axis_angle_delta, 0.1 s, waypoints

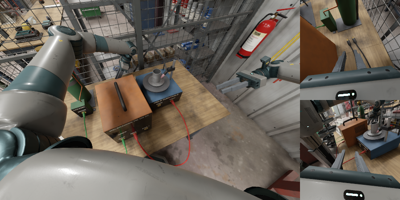R 582 -281 280, -38 84 -39, 89 22 -40, 41. L 631 412 149, -35 44 -82, 86 51 -9, 32. Base. Head 14 55. Camera 127 17 707, 55 14 -82, 24 -97 0

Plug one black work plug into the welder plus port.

right position: 1.1 -1.0 0.7; rotation: -0.58 -0.11 0.81 1.2
left position: -1.7 3.0 -4.4; rotation: 0.53 0.03 0.85 11.7
base: 0.0 0.0 0.0
head: -0.5 0.0
